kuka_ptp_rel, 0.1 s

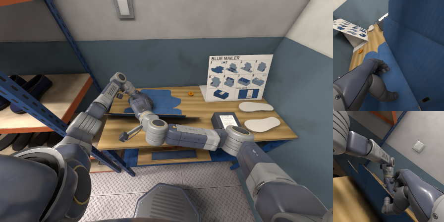R joints -4 59 -82 99 -4 -65 67, 434 221 160, 44 36 -82, 63 52 57, 26, tips 14 19 106, 16 77 108, 6 43 74, -10 40 66, -21 39 60. L joints 35 63 -55 41 86 -91 -80, 567 246 18, -11 -5 -99, -17 99 -3, 68, tips 15 -5 124, 21 -89 125, 4 -88 125, -12 -89 122, -27 -91 109. Torso joints 532. Base. Camera 104 13 589, 63 11 -77, 17 -99 0

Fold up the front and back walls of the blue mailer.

R: PTP_REL {A1 -0.88, A2 -1.44, A3 -1.38, A4 0.27, A5 -0.34, A6 -1.88, A7 1.04}
R: GRIP(26.8)
R: SET_thumb({thumb_x 0.2, thumb_y -1.3, thumb_z 0.7})
L: PTP_REL {A1 -0.06, A2 0.00, A3 0.00, A4 -0.09, A5 -0.01, A6 0.03, A7 -0.04}
L: GRIP(66.3)
